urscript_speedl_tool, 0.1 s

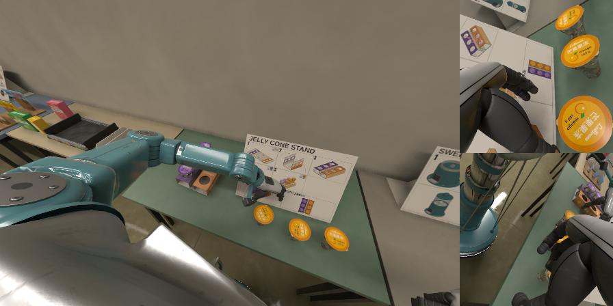R 422 441 -20, 13 99 -6, -89 14 43, 42, tips 15 8 118, 15 86 118, 6 44 74. L 140 539 285, 0 100 0, -99 0 -17, 93, tips 15 7 124, 22 -101 125, 4 -100 125. Base. Head 33 45. Camera 675, 0 71 70, 100 0 0

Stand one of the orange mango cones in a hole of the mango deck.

speedl(in_tool([0.000, 0.000, 0.000, 0.00, 0.00, 0.00]), a=5) # right
rq_move(144) # right
set_thumb([0.000, 0.000, 0.000]) # right
set_index([0.000, 0.000, 0.000]) # right
set_middle([0.000, 0.000, 0.000]) # right
speedl(in_tool([0.142, -0.182, 0.000, 0.00, 0.00, 0.00]), a=5) # left
rq_move(9) # left
set_thumb([0.000, 0.000, 0.000]) # left
set_index([0.000, 0.000, 0.000]) # left
set_middle([0.000, 0.000, 0.000]) # left
set_base([0.000, 0.000, 0.00])
set_head([0.00, 0.00])
